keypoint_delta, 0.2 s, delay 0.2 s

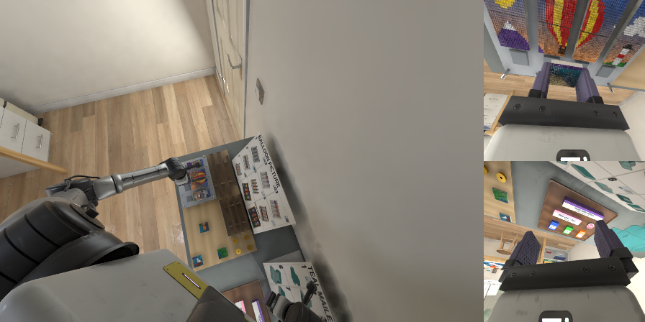R 128 717 -244, -17 98 -13, 79 6 -61, 94. L -296 899 248, 0 100 0, 30 0 -95, 44. Base. Camera 1795, 0 93 36, 100 0 0

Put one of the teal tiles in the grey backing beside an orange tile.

R500500500 L464514575498499509504499491 B500500500
